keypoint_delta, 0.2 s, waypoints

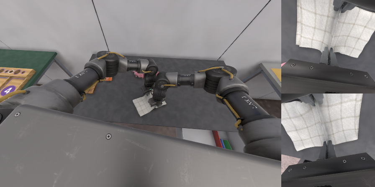R 111 681 284, 0 100 0, 89 0 45, 4. L 60 680 386, 0 100 0, -89 0 -45, 4. Base. Head 12 60. Camera 1524, 0 87 50, 100 0 0

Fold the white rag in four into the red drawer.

R500483500496500498504500502 L500483501504500502496500498 B500500501
